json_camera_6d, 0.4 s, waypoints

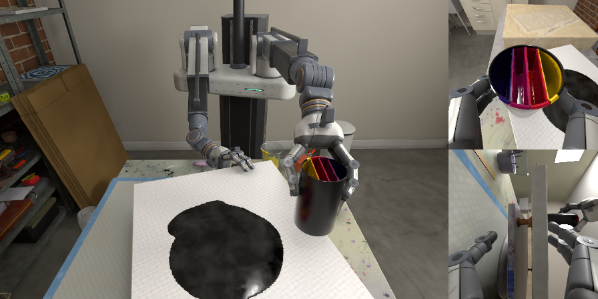R 63 87 792, 64 48 -60, 5 -81 -59, 81, tips 0 -52 145, 12 46 146, -12 47 146. L 177 73 492, -8 92 -38, -99 -4 11, 70, tips 0 47 145, 12 -40 147, -12 -42 147. Camera 1463, -2 -85 -53
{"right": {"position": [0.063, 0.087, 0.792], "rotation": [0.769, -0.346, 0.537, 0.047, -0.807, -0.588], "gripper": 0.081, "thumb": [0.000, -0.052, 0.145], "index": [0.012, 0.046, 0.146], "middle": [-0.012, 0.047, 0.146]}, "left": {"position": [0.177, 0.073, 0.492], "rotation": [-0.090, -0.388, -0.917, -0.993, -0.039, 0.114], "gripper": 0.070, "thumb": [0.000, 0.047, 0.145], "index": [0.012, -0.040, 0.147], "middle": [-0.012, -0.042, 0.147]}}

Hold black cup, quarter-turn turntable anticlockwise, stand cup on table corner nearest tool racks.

{"right": {"position": [0.072, 0.094, 0.779], "rotation": [0.770, -0.345, 0.536, 0.048, -0.808, -0.588], "gripper": 0.068, "thumb": [0.000, -0.045, 0.145], "index": [0.012, 0.037, 0.146], "middle": [-0.012, 0.040, 0.146]}, "left": {"position": [0.177, 0.072, 0.492], "rotation": [-0.090, -0.389, -0.917, -0.993, -0.039, 0.114], "gripper": 0.055, "thumb": [0.000, 0.029, 0.144], "index": [0.012, -0.026, 0.145], "middle": [-0.012, -0.028, 0.146]}}
